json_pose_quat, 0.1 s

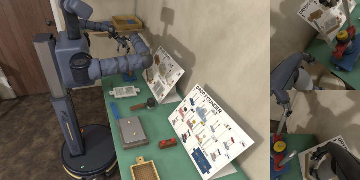R 497 164 219, 3 -4 -100, 73 69 -1, 18, tips 15 29 124, 24 62 125, 5 62 125, -10 42 56, -22 42 51. L 420 442 151, 0 1 -100, -90 43 0, 70, tips 14 -4 124, 24 -89 125, 6 -89 125, -10 -40 66, -22 -39 60. Base. Camera 116 -995 837, 23 76 -61, 96 -27 2
{"right": {"position": [0.497, 0.164, 0.219], "rotation": [0.020, 0.395, 0.918, -0.014], "gripper": 0.018, "thumb": [0.015, 0.029, 0.124], "index": [0.024, 0.062, 0.125], "middle": [0.005, 0.062, 0.125], "ring": [-0.010, 0.042, 0.056], "little": [-0.022, 0.042, 0.051]}, "left": {"position": [0.420, 0.442, 0.151], "rotation": [0.001, -0.536, 0.844, 0.002], "gripper": 0.070, "thumb": [0.014, -0.004, 0.124], "index": [0.024, -0.089, 0.125], "middle": [0.006, -0.089, 0.125], "ring": [-0.010, -0.040, 0.066], "little": [-0.022, -0.039, 0.060]}, "base": [0.000, 0.000, 0.000]}

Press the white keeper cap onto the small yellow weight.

{"right": {"position": [0.491, 0.218, 0.218], "rotation": [0.024, 0.359, 0.933, -0.010], "gripper": 0.003, "thumb": [0.017, 0.046, 0.119], "index": [0.022, 0.053, 0.122], "middle": [0.005, 0.054, 0.122], "ring": [-0.011, 0.043, 0.056], "little": [-0.021, 0.041, 0.051]}, "left": {"position": [0.420, 0.441, 0.151], "thumb": [0.014, -0.003, 0.124], "ring": [-0.010, -0.040, 0.065], "little": [-0.021, -0.039, 0.060]}}
